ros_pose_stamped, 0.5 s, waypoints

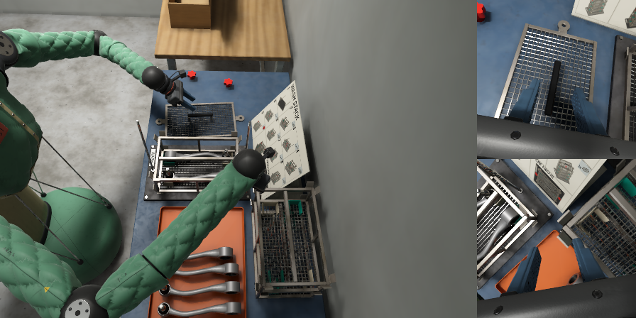R 917 -197 264, 14 23 -96, 83 -56 -2, 45. L 722 279 120, 67 1 -75, 2 -100 1, 45. Base. Camera 784 -694 1221, 9 53 -85, 100 -8 5
right_pose: {position: {x: 0.9172, y: -0.1968, z: 0.2639}, orientation: {x: -0.877, y: -0.461, z: -0.117, w: 0.071}}
right_gripper: {position: 0.0450}
left_pose: {position: {x: 0.7218, y: 0.2786, z: 0.1202}, orientation: {x: -0.934, y: -0.011, z: -0.357, w: 0.002}}
left_gripper: {position: 0.0446}
base: {forward: 0.0000, left: 0.0000, turn_left: 0.000}

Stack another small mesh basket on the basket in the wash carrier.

right_pose: {position: {x: 1.0307, y: -0.3669, z: 0.2798}, orientation: {x: -0.709, y: -0.669, z: -0.162, w: 0.156}}
left_pose: {position: {x: 0.7218, y: 0.2779, z: 0.1197}, orientation: {x: -0.934, y: -0.012, z: -0.357, w: 0.001}}
